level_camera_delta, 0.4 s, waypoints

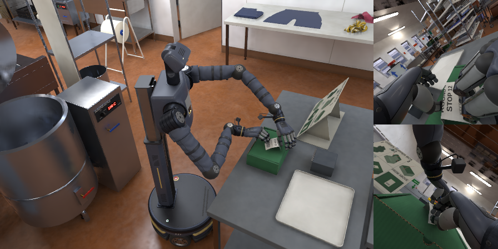R 370 1176 1250, 70 68 -23, 64 -73 -21, 1, tips 15 40 123, 21 55 125, 4 56 125, -12 57 122, -28 59 109. L 455 1171 1185, 10 91 -40, -21 41 88, 50, tips 15 -14 124, 21 -79 125, 4 -79 125, -12 -80 122, -27 -82 109. Base. Camera 2104, -5 63 77, 100 8 0

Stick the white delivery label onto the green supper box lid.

R505501505501503502503t500498501i500501501m500500499r500500500l500501500 L502508498499500499502t497502501i500499500m500500500r500500500l500500500 B500500500
